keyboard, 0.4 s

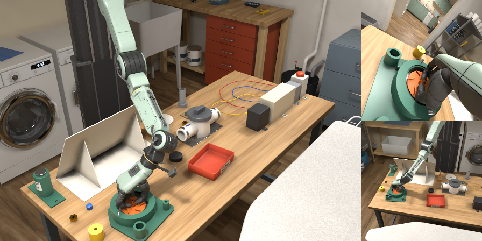R -183 940 947, -8 100 1, -89 -7 -45, 4, tips 23 39 128, 25 69 130, 8 54 76, -13 52 68. Base. Camera 1819, -1 53 85, 100 1 0

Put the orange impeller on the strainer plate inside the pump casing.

> a1 q1 thumb -1 -12 4 index -1 11 6
